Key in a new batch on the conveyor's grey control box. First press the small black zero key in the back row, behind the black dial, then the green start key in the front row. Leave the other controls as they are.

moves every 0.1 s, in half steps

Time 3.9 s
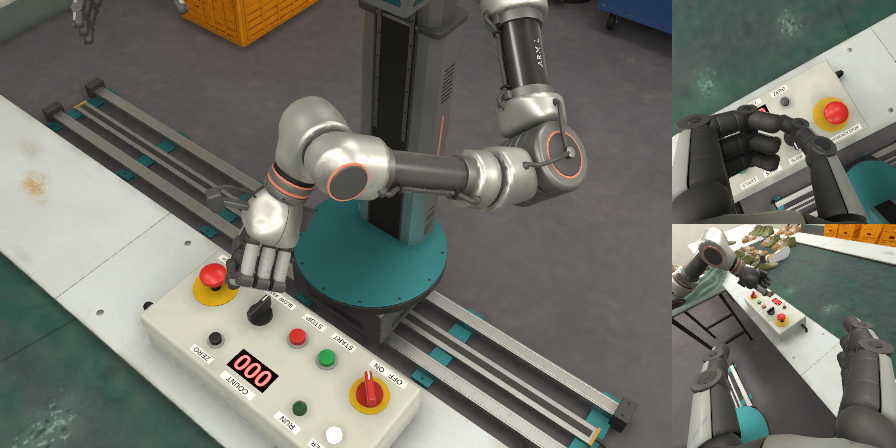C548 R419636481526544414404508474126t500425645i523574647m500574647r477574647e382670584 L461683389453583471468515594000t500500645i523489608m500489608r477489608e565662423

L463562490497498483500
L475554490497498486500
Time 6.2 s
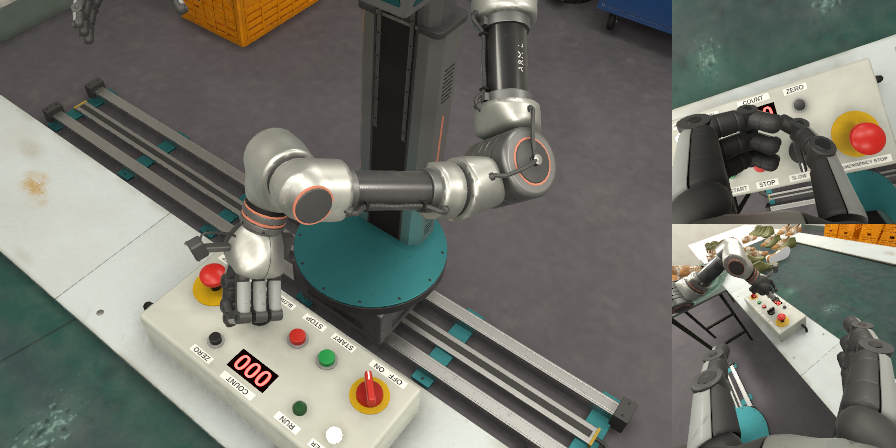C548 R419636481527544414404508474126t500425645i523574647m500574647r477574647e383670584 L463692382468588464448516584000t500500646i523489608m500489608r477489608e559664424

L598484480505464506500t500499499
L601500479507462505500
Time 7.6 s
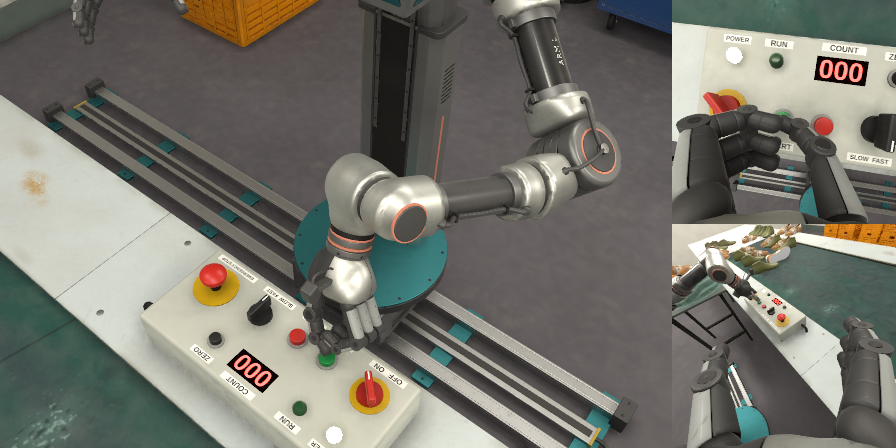C548 R419636481526544414404508474126t500425645i523574647m500574647r477574647e383670584 L492701375479589458419508558000t500499645i523489608m500489608r477489608e581665428

L498518499
L500516500500500500500
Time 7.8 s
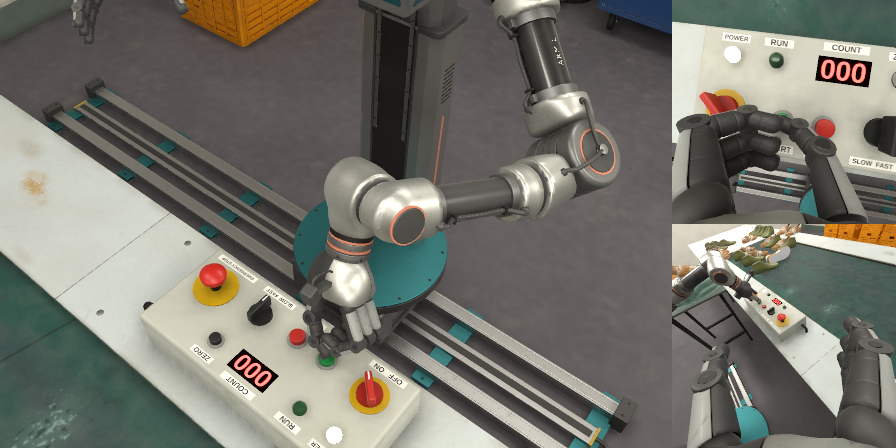C548 R419636481526544414404508474126t500425645i523574647m500574647r477574647e383670584 L492702375479588457419508558000t500499644i523489608m500489608r477489608e581666429

L502514501t500501501
L502508501t500502501
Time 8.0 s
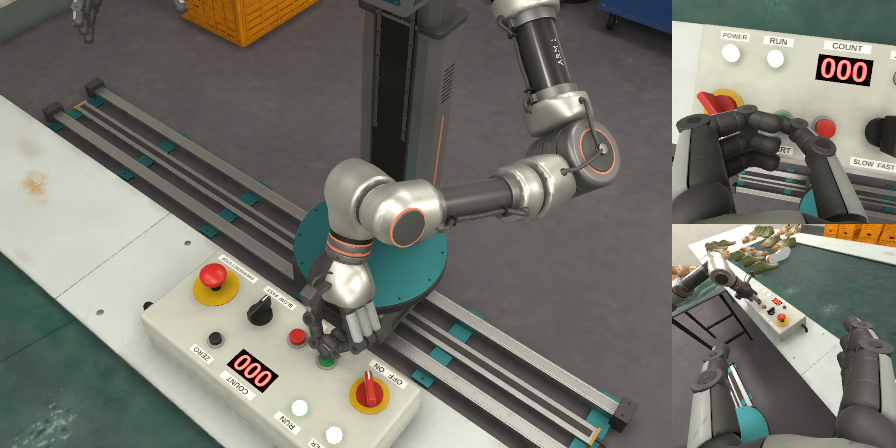C548 R419636481526544414404508474126t500425645i523574647m500574647r477574647e383670584 L492703375479588458419508558000t500498644i523489608m500489608r477489608e581666429

L502488501
L504464505t500503502
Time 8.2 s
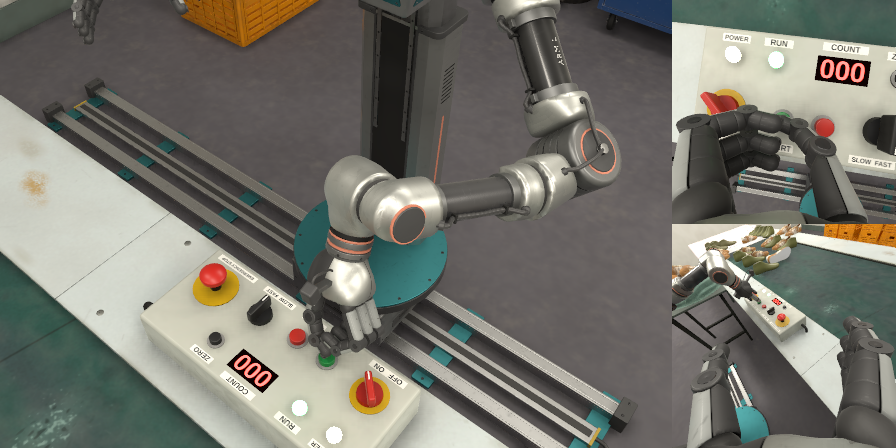C548 R419636481527544414404508474126t500425645i523574647m500574647r477574647e383670584 L492702375479588458419508558000t500499644i523489608m500489608r477489608e581666429

L507438514
L514416526t500501500e509476487
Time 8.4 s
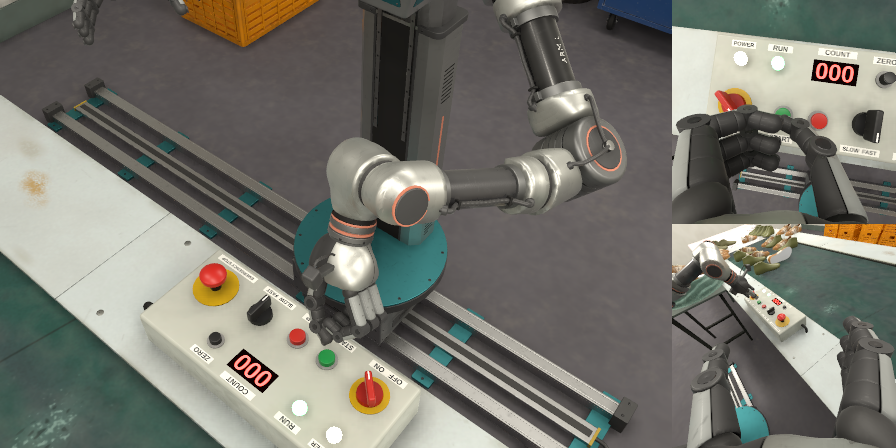C548 R419636480527544414404508474126t500425645i523574647m500574647r477574647e383670584 L493693377479588458419508558000t500501645i523489608m500489608r477489608e582663427

L521408541e515474489
L526410551t500499500e517472490
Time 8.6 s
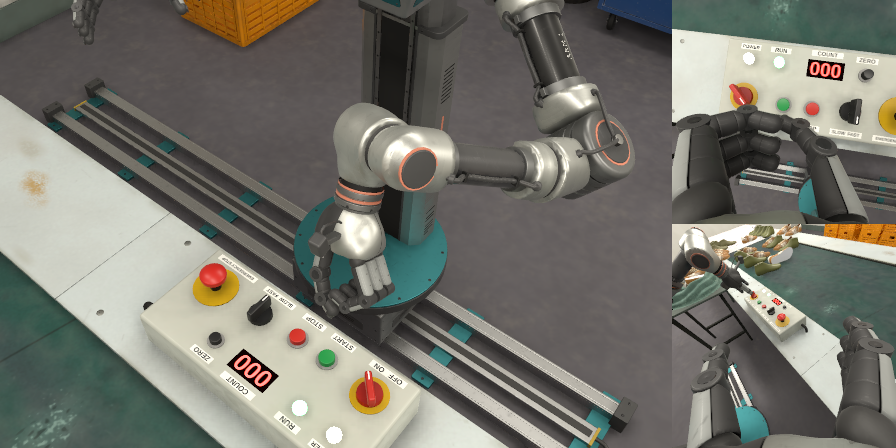C548 R419636481527544414404508474126t500425645i523574647m500574647r477574647e383670584 L496683382479588458419508558000t500501645i523489608m500489608r477489608e584661426

L529418554
L527432552
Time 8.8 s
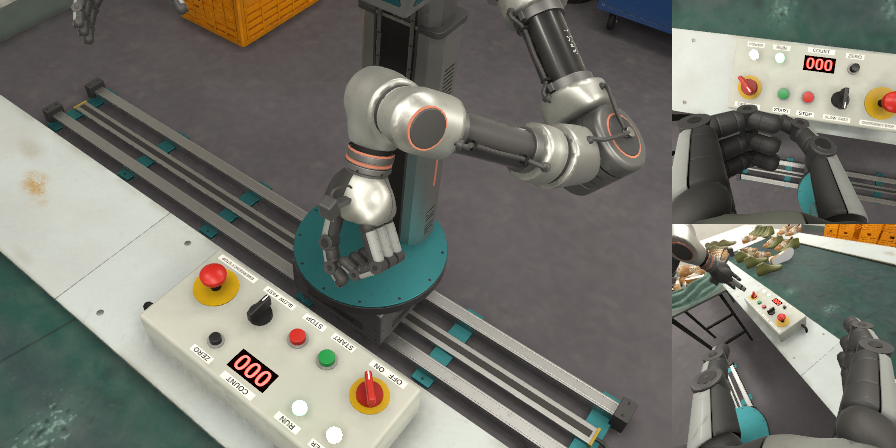C548 R419636481527544414404508474126t500425645i523574647m500574647r477574647e383670584 L499674388479588457419508558000t500500645i523489608m500489608r477489608e586658425

L521448543e517468490
L515464532e515464489
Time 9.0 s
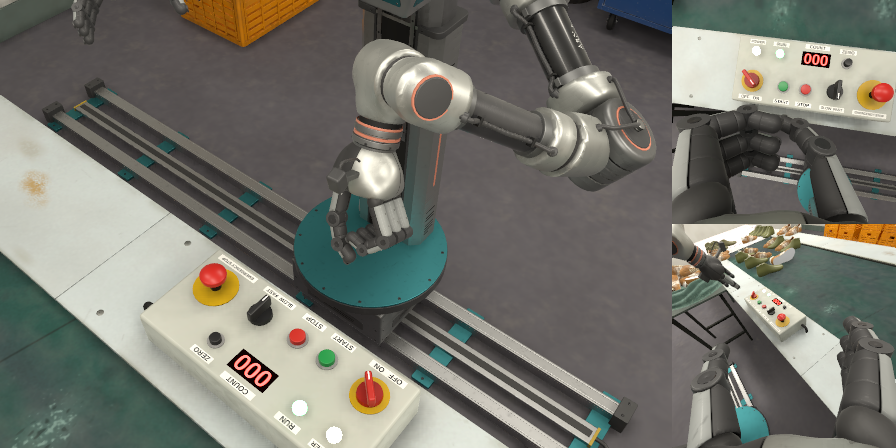C548 R419636481527544414404508474126t500425645i523574647m500574647r477574647e383670584 L501669393479588457419509558000t500500645i523489608m500489608r477489608e588654424

L508482517e510476492
hold
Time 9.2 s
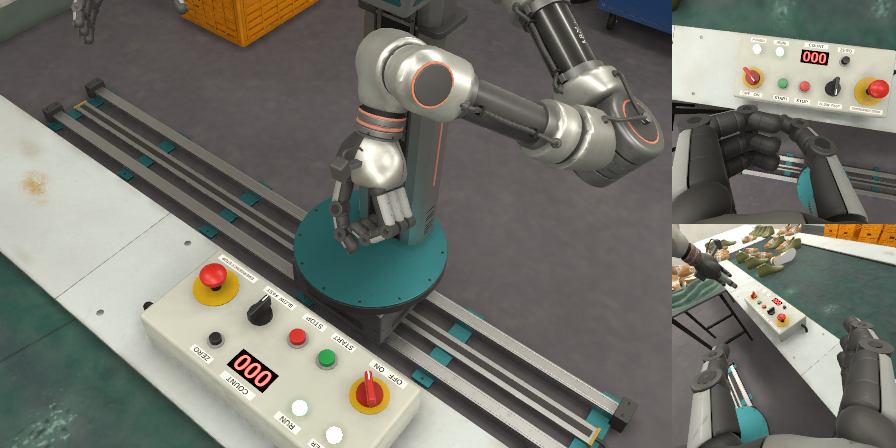C548 R419636481527544414404508474126t500425645i523574647m500574647r477574647e383670584 L502668394479588458419509558000t500500645i523489608m500489608r477489608e589651423

hold
L501500498
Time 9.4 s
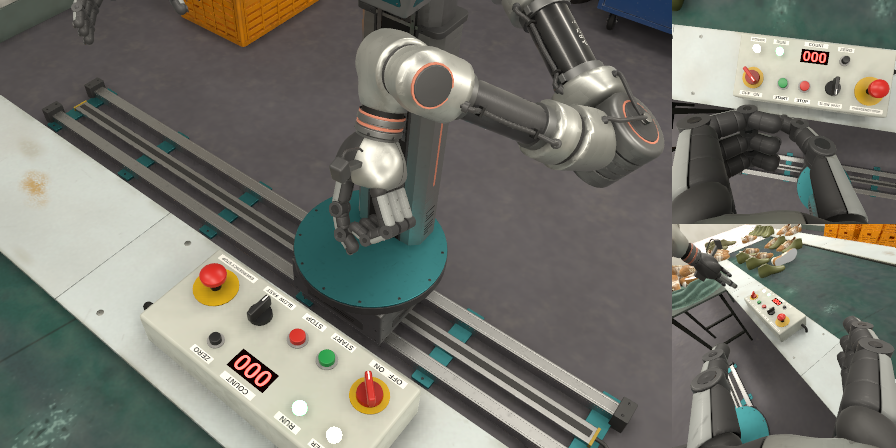C548 R419636481527544414404508474126t500425645i523574647m500574647r477574647e382670584 L502668394479588458419508558000t500500645i523489608m500489608r477489608e589651423

hold
Lt500503501i500499503m500500503r500499503
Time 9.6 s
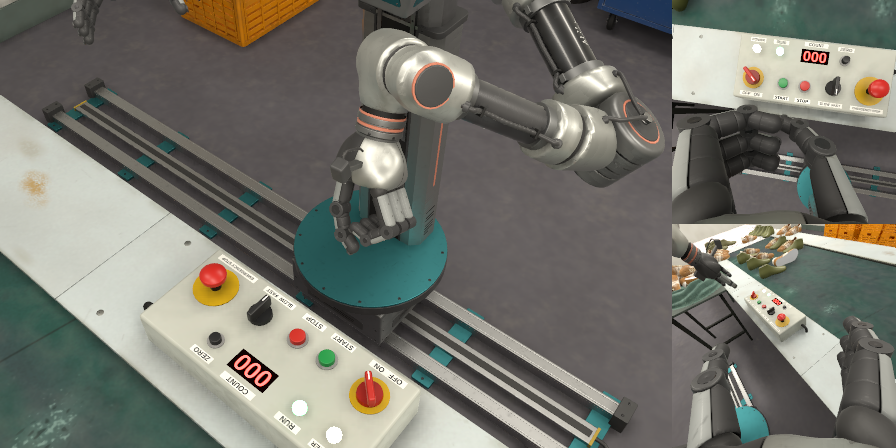C548 R419636481526544414404508474126t500425645i523574647m500574647r477574647e383670584 L502668394479588458419508558000t500500645i523489608m500489608r477489608e590651423

Lt500520506i500492519m500492519r500492519
Lt500544507i500469536m500469536r500469536
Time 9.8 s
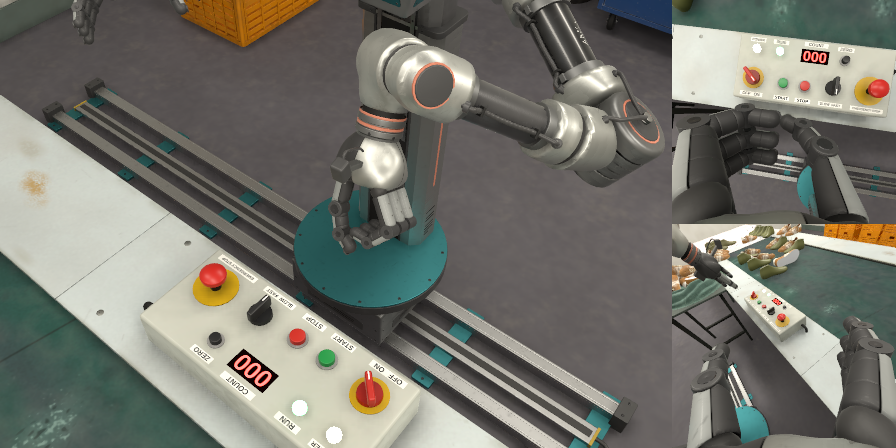C548 R419636481526544414404508474126t500425645i523574647m500574647r477574647e382670584 L502668394479588458419508558007t500509649i523485622m500485621r477485622e590651423

Lt500559502i500447533m500447533r500447533
Lt500554496i500451518m500451518r500451518
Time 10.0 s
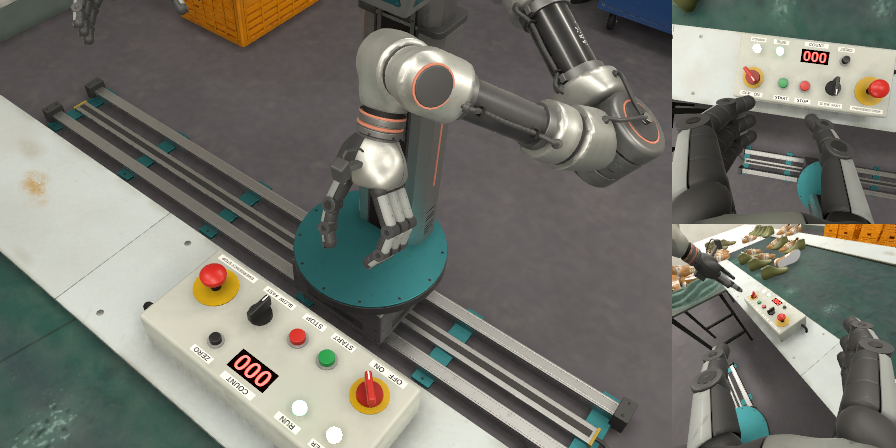C548 R419636481526544414404508474126t500425645i523574647m500574647r477574647e382670584 L502668394479588458419508558077t500544653i523449648m500449647r477449648e590651423

Lt500538493
Lt500524493i500489499r500489499
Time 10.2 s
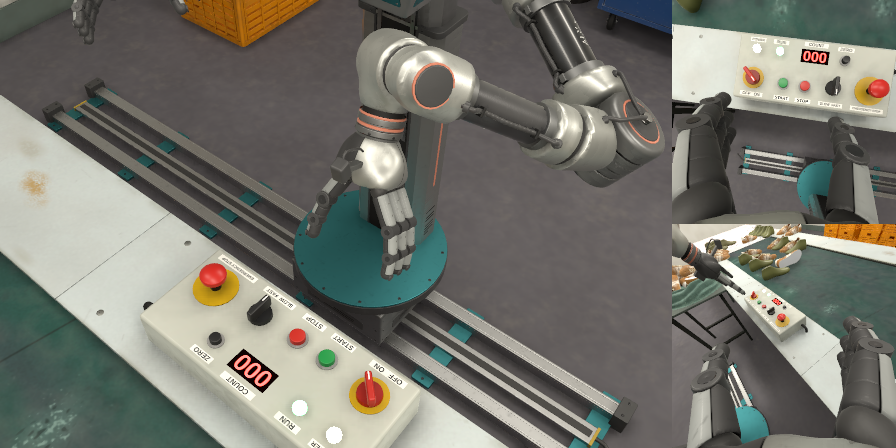C548 R419636481526544414404508474126t500425645i523574647m500574647r477574647e383670584 L502668394479588458419508558118t500567648i523431648m500431648r477431648e590651423

Li500493498m500493498r500493498
Lm500495499
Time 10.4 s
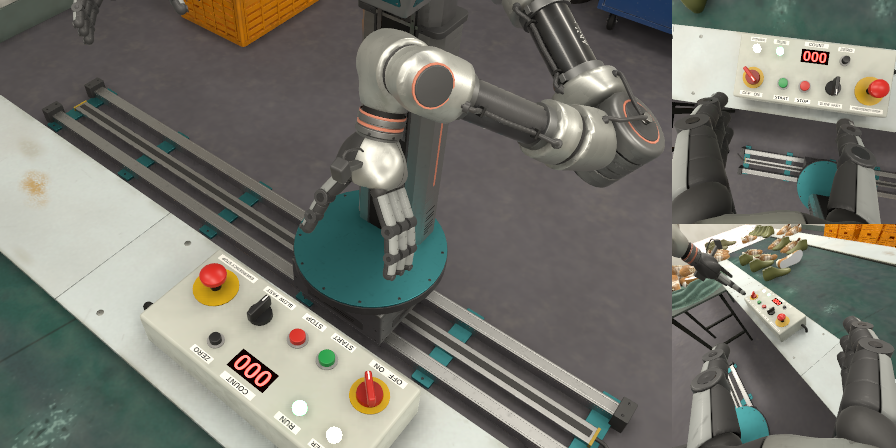C548 R419636481526544414404508474126t500425645i523574647m500574647r477574647e382670584 L502668394479588458419508558126t500574646i523428647m500428647r477428647e590651423

hold
Lm500499500
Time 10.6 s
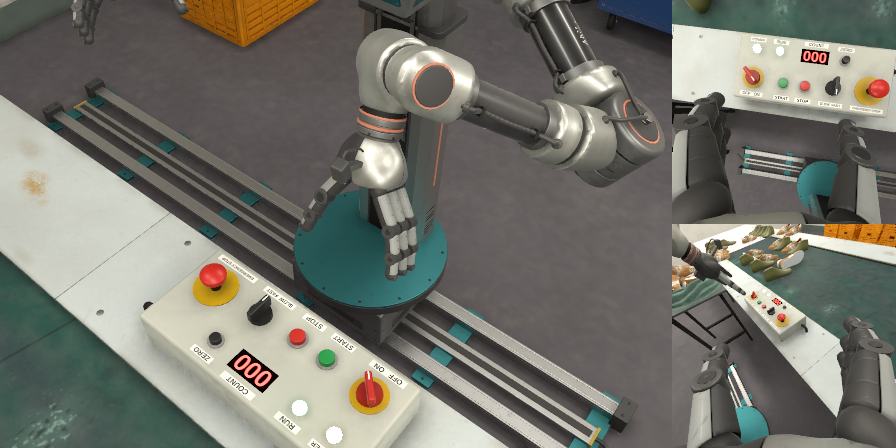C548 R419636481526544414404508474126t500425645i523574647m500574647r477574647e383670584 L502668394479588458419508558126t500575645i523426646m500426647r477426646e590651423

hold
hold
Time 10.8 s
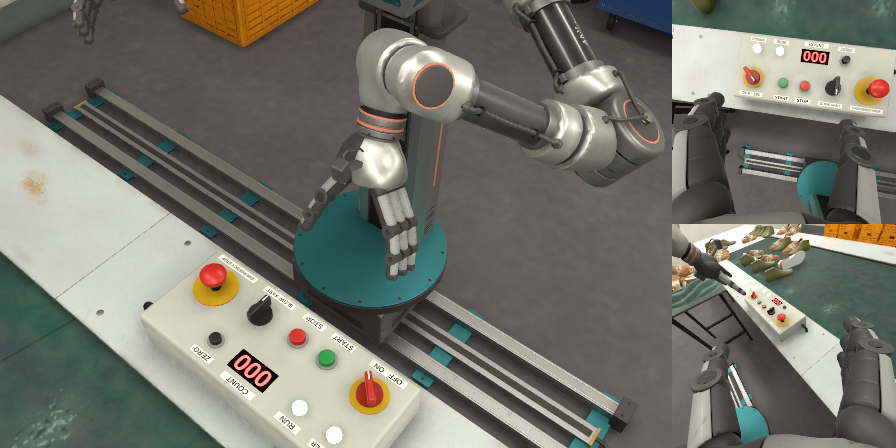C548 R419636481526544414404508474126t500425645i523574647m500574647r477574647e383670584 L502668394479588458419508558126t500576645i523426646m500426647r477426646e590651423

hold
hold
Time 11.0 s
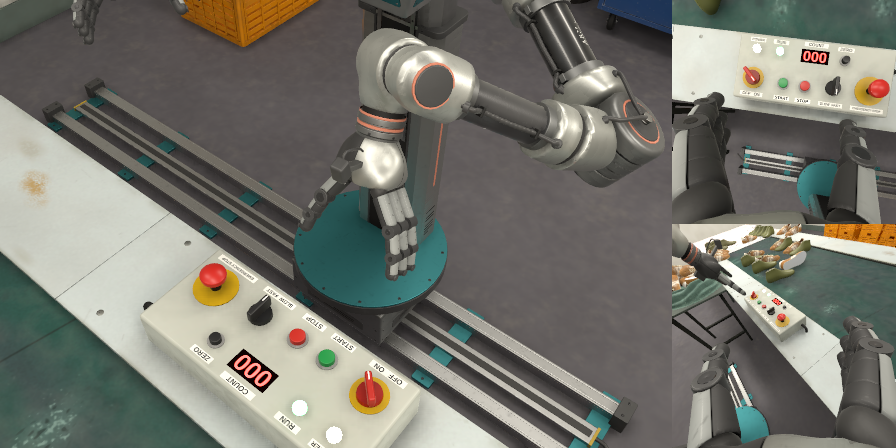C548 R419636481526544414404508474126t500425645i523574647m500574647r477574647e382670584 L502668394479588458419508558126t500576645i523426646m500426647r477426646e590651423

hold
hold
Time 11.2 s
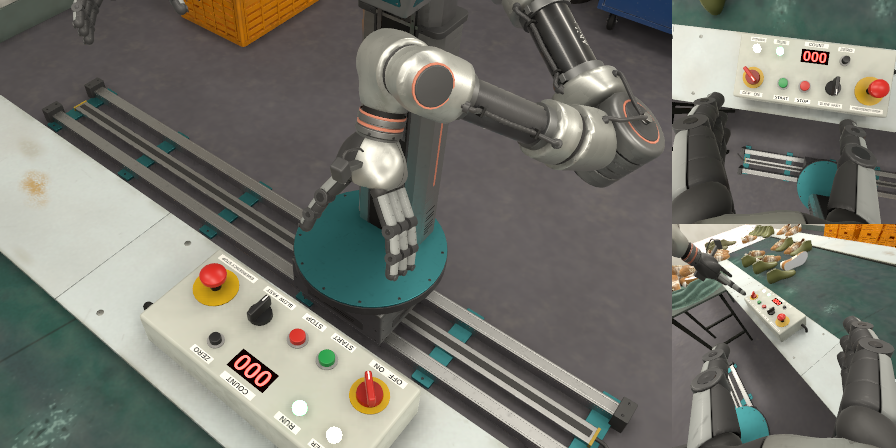C548 R419636481526544414404508474126t500425645i523574647m500574647r477574647e382670584 L502668394479588458419508558126t500576645i523426646m500426647r477426646e590651423

hold
hold
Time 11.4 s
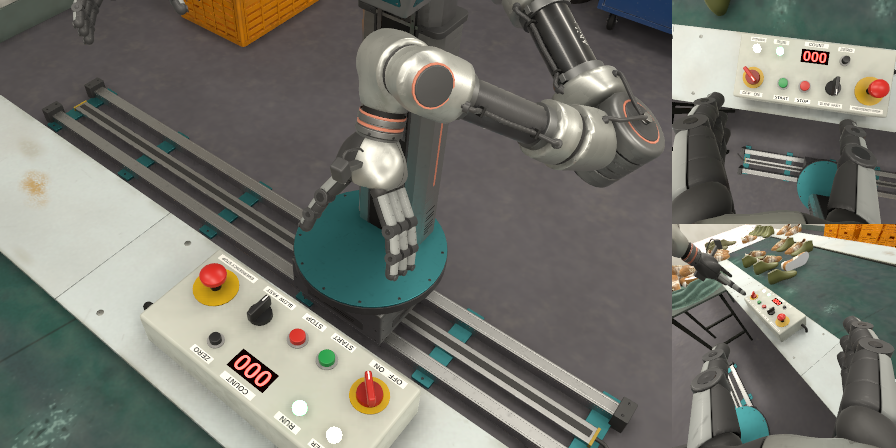C548 R419636481526544414404508474126t500425645i523574647m500574647r477574647e382670584 L502668394479588458419508558126t500576645i523426646m500426647r477426646e590651423

hold
hold
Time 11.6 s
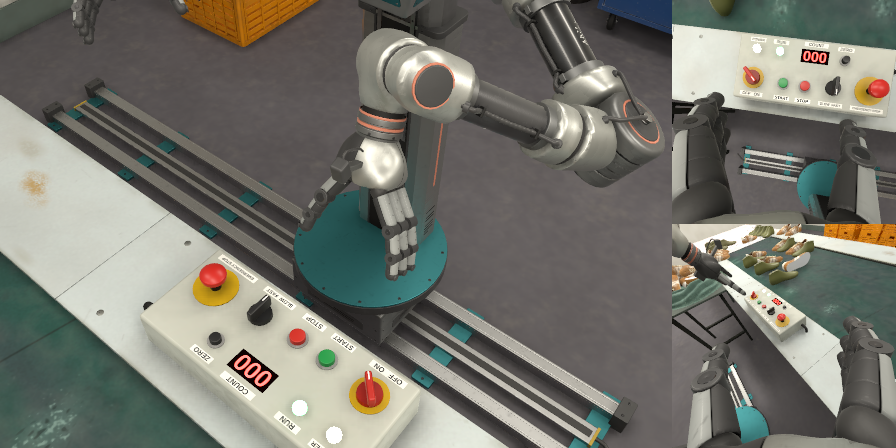C548 R419636481526544414404508474126t500425645i523574647m500574647r477574647e383670584 L502668394479588458419508558126t500576645i523426646m500426647r477426646e590651423

hold
hold
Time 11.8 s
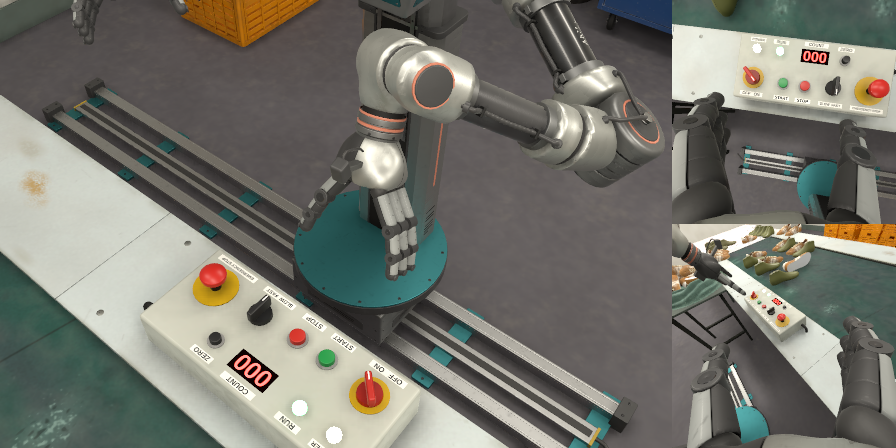C548 R419636481526544414404508474126t500425645i523574647m500574647r477574647e383670584 L502668394479588458419508558126t500576645i523426646m500426647r477426646e590651423

done
